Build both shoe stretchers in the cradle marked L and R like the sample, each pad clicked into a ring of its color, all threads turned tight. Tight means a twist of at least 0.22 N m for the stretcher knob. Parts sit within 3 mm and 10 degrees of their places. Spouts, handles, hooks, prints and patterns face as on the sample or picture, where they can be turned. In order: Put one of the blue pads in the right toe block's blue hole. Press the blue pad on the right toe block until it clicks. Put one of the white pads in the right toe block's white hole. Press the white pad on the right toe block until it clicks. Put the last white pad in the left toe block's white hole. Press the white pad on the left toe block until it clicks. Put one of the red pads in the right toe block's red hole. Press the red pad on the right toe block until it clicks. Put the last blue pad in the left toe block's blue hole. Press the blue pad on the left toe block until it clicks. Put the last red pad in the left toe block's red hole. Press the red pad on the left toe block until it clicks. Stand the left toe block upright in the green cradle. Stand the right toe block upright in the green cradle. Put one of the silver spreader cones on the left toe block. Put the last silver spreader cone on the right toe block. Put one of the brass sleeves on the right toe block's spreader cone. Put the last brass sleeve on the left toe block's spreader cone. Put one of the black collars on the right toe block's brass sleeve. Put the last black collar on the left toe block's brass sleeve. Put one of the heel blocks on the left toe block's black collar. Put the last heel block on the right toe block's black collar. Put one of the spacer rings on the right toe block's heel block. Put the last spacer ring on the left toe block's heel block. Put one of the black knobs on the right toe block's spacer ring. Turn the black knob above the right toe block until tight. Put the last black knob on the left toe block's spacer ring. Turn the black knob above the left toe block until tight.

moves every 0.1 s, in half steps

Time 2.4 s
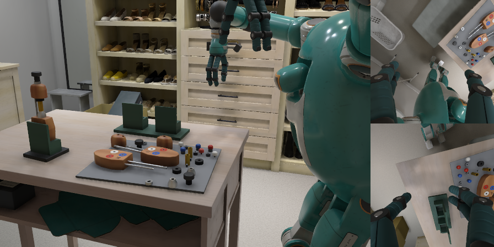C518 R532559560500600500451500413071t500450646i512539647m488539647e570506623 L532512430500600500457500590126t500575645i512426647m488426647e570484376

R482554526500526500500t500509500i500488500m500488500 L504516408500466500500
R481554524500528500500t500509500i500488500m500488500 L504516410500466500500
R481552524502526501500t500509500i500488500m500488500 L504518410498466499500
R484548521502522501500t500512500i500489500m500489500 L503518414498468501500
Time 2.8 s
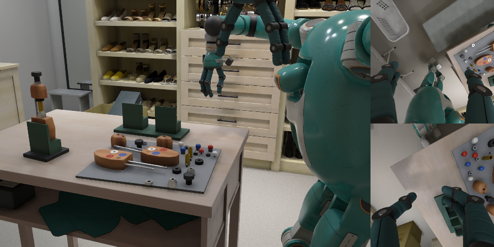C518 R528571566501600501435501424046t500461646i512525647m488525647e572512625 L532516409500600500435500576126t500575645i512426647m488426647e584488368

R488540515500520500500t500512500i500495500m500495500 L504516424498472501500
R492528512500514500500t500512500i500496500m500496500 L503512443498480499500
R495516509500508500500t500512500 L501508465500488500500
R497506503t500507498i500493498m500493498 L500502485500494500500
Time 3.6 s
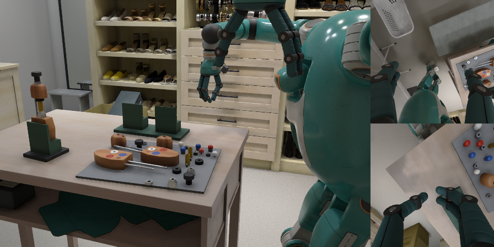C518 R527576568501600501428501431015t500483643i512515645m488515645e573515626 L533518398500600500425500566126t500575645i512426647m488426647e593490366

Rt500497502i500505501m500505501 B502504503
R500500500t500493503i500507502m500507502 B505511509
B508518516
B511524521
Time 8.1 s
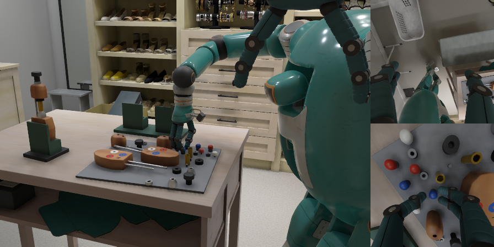C518 R502607522501600502442502419022t500480645i512519646m488519646e535530585 L538518355500600500414500551126t500575645i512426647m488426647e603490334

hold
R500500500
Rt500503500i500496500m500496500
Rt500504500
Rt500504500i500496500m500496500
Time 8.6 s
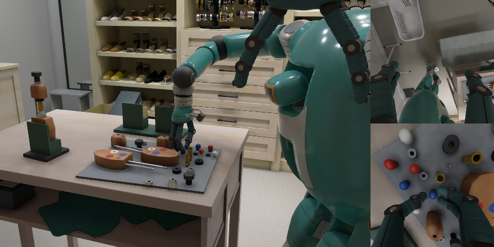C518 R502607522501600502442502419018t500482645i512517646m488517646e535531585 L538518355500600500414500551126t500575645i512426647m488426647e603490334

Rt500504500i500496500m500496500
Rt500504500i500496500m500496500
Rt500504500i500496500m500496500
Rt500499500i500495500m500501500
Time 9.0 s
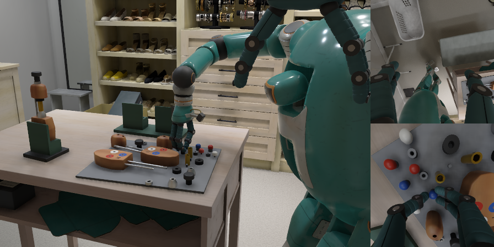C518 R502607522500600502442502419011t500485646i512513646m488514647e535530585 L538518355500600500414500551126t500575645i512426647m488426647e603490334

Ri500495500m500501500
Rt500503499i500499499m500497499
Rt500508497i500498498m500494498
hold
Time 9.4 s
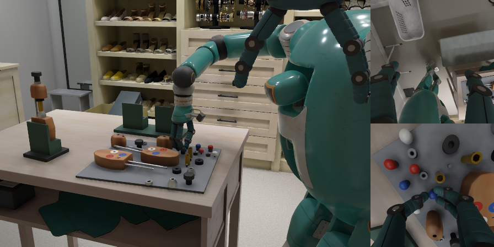C518 R502607522501600502442502419010t500485645i512511646m488513647e535530585 L538518355500600500414500551126t500575645i512426647m488426647e603490334

Rt500506498i500498499m500496499
Ri500497499m500495498
Rt500506498i500496499m500494498
hold
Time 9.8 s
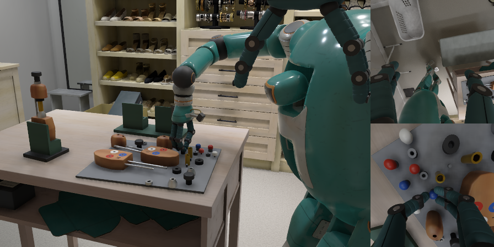C518 R502607522501600502442502419009t500486645i512511646m488513646e535530585 L538518355500600500414500551126t500575645i512426647m488426647e603490334

R500498500t500507498
R501490498i500495498
R501480498499500502500
R498466499t500507497m500493498
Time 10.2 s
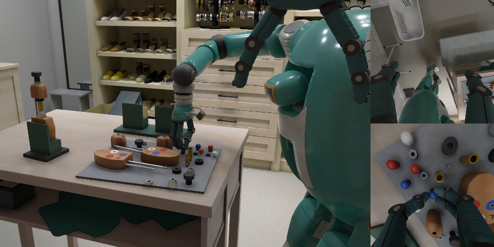C518 R502605522500600502442501419008t500487645i512511646m488513646e535529585 L538518355500600500414500551126t500575645i512426647m488426647e603490334

R494456498
R477452487t500508497e485474488
R456458478m500493497
R436468468
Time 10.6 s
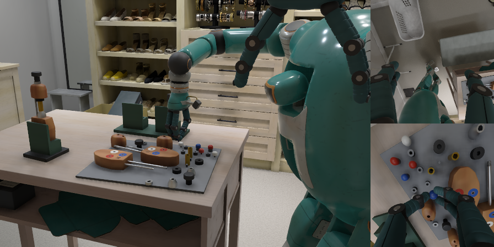C518 R498596520499600502442501419008t500487645i512511646m488513647e532525582 L538518355500600500414500551126t500575645i512426647m488426647e603490334

R423478462m500492497
R416484458i500495498
R414490458t500509496
R414498458
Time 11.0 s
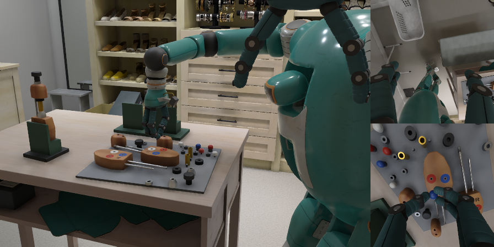C518 R479591511500600502442502419008t500487645i512511646m488513646e523526569 L538518355500600500414500551126t500575645i512426647m488426647e603490334

R414504458
R418508459
R425510463
R441512473
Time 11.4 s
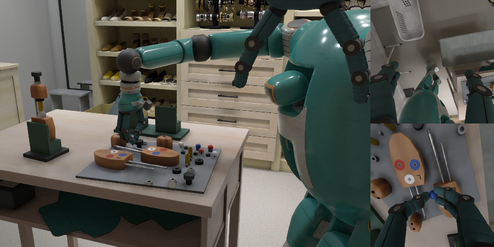C518 R461593502501600502442502419007t500487645i512511646m488513646e515528551 L538518355500600500414500551126t500575645i512426647m488426647e603490334

R457512482
R475510491
R489504495
R494502498
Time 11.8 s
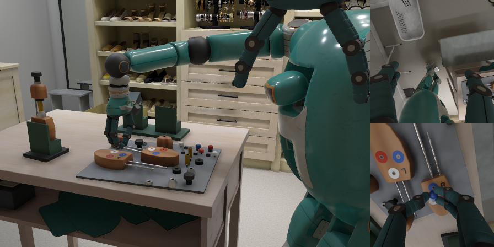C518 R455595499500600502442502419007t500487645i512511646m488513646e513529543 L538518355500600500414500551126t500575645i512426647m488426647e603490334

hold
hold
hold
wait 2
R502504499e499494502
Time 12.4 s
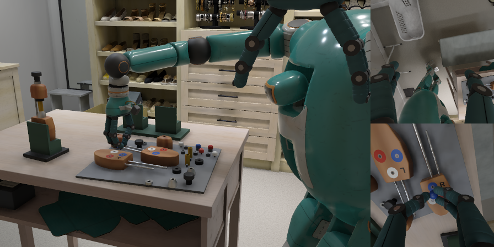C518 R454595499500600502442502419007t500487645i512511646m488513646e513529543 L538518355500600500414500551126t500575645i512426647m488426647e603490334

R503506497
R502506499498502499500
R504508499
R504510499
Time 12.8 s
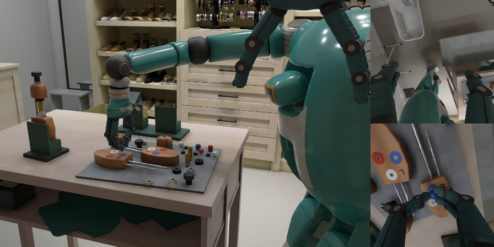C518 R455596499500600501441501419007t500487645i512511646m488513646e513529544 L538518355500600500414500551126t500575645i512426647m488426647e603490334

R502510499
R501510498
R500510500
R500510500
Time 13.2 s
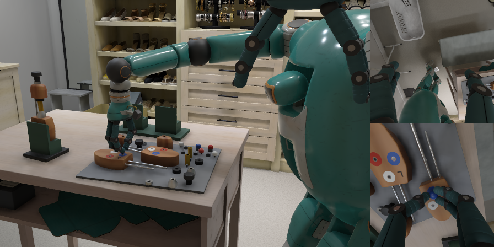C518 R455599499500600501441501419007t500487645i512511646m488513646e513530543 L538518355500600500414500551126t500575645i512426647m488426647e603490334

R500510500
R500508500
hold
R500502500
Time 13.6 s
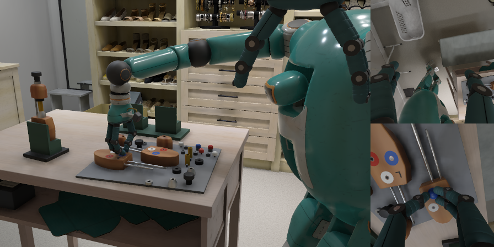C518 R455600499500600501441501419007t500487645i512511646m488513646e513531543 L538518355500600500414500551126t500575645i512426647m488426647e603490334

Rm500491497
hold
hold
R500500500500498500500t500504498i500498499m500495498
R500500500500496500500t500501500i500499500m500501500
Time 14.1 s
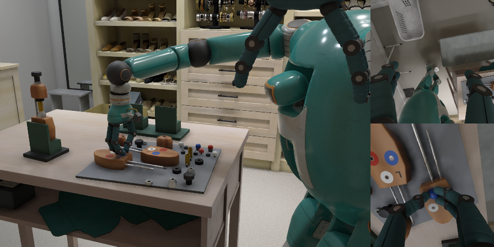C518 R455600499500600501442501419008t500487645i512511646m488513647e513531543 L538518355500600500414500551126t500575645i512426647m488426647e603490334

Rt500499500i500502500m500502500
R500498500t500497500i500503500m500503500
R500492500t500496500i500504500m500503500
R498484499500502500500t500496500i500504500m500504500
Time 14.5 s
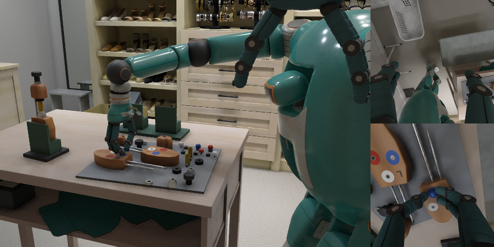C518 R455599499500600501442501418015t500483645i512514646m488516647e513531543 L538518355500600500414500551126t500575645i512426647m488426647e603490334

R497480497i500504500m500503500
R496482493
R492488485t500499500
R490494483i500502501
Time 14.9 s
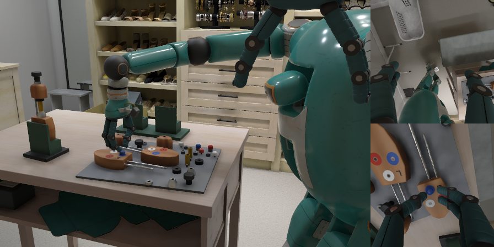C518 R454596497500600501442501419019t500481645i512517646m488519647e513529541 L538518355500600500414500551126t500575645i512426647m488426647e603490334

R490500483
R491506487
R496512493
R498514499
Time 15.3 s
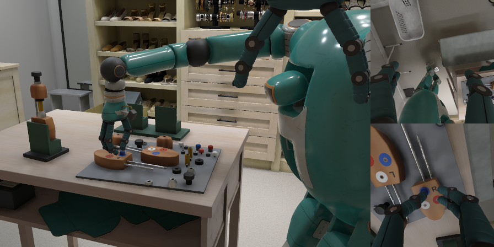C518 R452597494500600501442501419021t500481645i512519647m488519647e512530537 L538518355500600500414500551126t500575645i512426647m488426647e603490334

R499516502
R501518502
R501524502t500498501
R501526502501500498500
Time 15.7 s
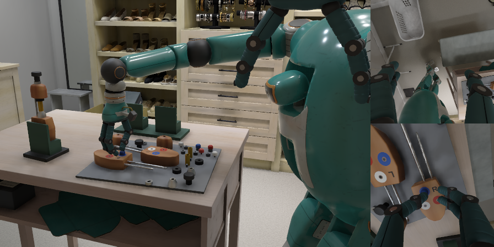C518 R452598495500600502442501419018t500483644i512519647m488519647e512530536 L538518355500600500414500551126t500575645i512426647m488426647e603490334

R501526502t500496502
Rt500495503
hold
Rt500493504
hold
R499526502t500492505
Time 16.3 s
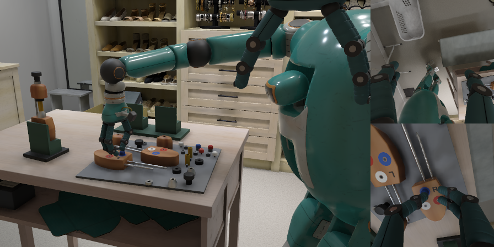C518 R452598495501600502442502419018t500484644i512519647m488519647e512530535 L538519355500600500414500551126t500575645i512426647m488426647e602490334

R499530502t500491505
Rt500491505
Rt500490505
hold
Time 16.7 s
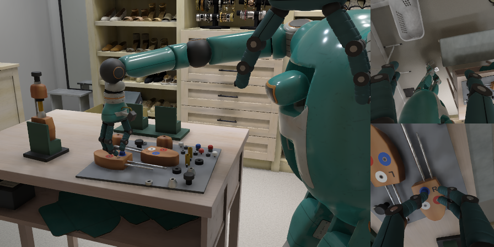C518 R452598495501600502442502419018t500483645i512519647m488519647e512530535 L538519355500600500414500551126t500575645i512426647m488426647e603490334

Rt500489505
Rt500489504
R503530505t500488504i500501500m500501500
R501520504t500487504
R501506502498502499500
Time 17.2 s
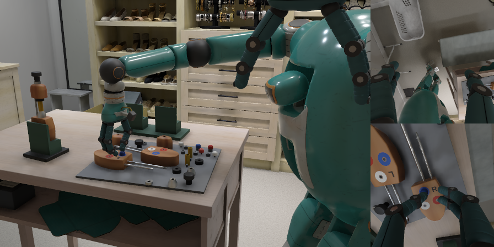C518 R452598494501600502442502419020t500482645i512519647m488519647e512530535 L538519355500600500414500551126t500575645i512426647m488426647e602490334

R505486505498514499500t500486503
R510468509498528501500
R519456515498542501500t500503499
R530464525500554500500t500509498e508478554
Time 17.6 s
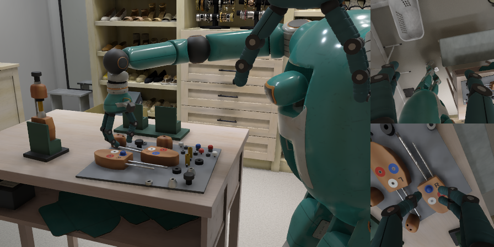C518 R454592496500600501427501432032t500470648i512519647m488520647e512528541 L538518355500600500414500551126t500575645i512426647m488426647e603490334

R539480533500560500500t500509498e514484564
R542486536500562500500t500505498
R545488539499562498500
R545494539499562498500t500501499
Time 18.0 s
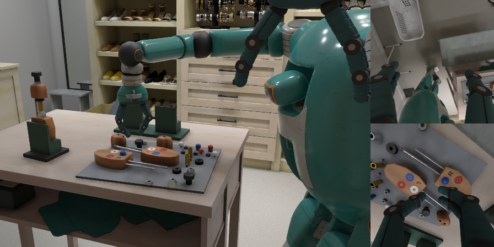C518 R465587505500600501403500478023t500479646i512519647m488520647e516525555 L538518355500600500414500551126t500575645i512426647m488426647e603490334

R543494539501564498500
R545498539501564498500
R545500539501562498500
R543502539500562500500e527492551
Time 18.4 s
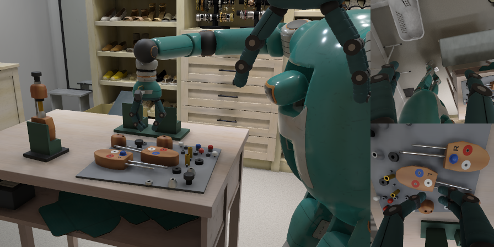C518 R475586513500600501403500525023t500479646i512519647m488520647e522525568 L538518355500600500414500551126t500575645i512426647m488426647e603490334

R545502539500564500500
R545504539501564498500
R544506537499564498500
R544508537499562498500
